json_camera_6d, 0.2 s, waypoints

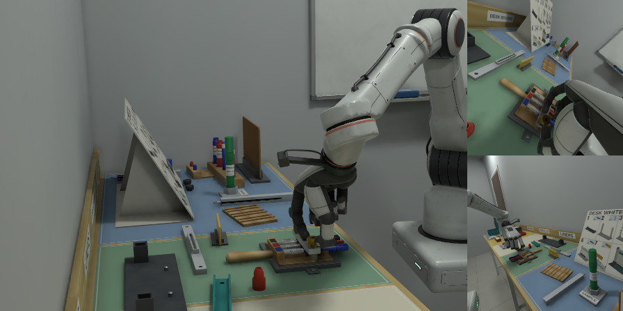R 159 175 1245, 3 98 20, -18 -19 96, 13, tips 17 41 154, 33 89 157, 9 63 98, -14 59 88, -30 57 80. Base. Camera 483, -3 -98 -21
{"arm": {"position": [0.159, 0.175, 1.245], "rotation": [-0.983, 0.069, -0.170, -0.181, -0.194, 0.964], "gripper": 0.013, "thumb": [0.017, 0.041, 0.154], "index": [0.033, 0.089, 0.157], "middle": [0.009, 0.063, 0.098], "ring": [-0.014, 0.059, 0.088], "little": [-0.030, 0.057, 0.080]}, "base": [0.000, 0.000, 0.000]}

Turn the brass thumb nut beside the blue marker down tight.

{"arm": {"position": [0.159, 0.175, 1.245], "rotation": [-0.983, 0.069, -0.170, -0.181, -0.194, 0.964], "gripper": 0.006, "thumb": [0.009, 0.047, 0.154], "index": [0.041, 0.083, 0.156], "middle": [0.009, 0.063, 0.098], "ring": [-0.014, 0.059, 0.088], "little": [-0.031, 0.057, 0.080]}, "base": [0.000, 0.000, 0.000]}
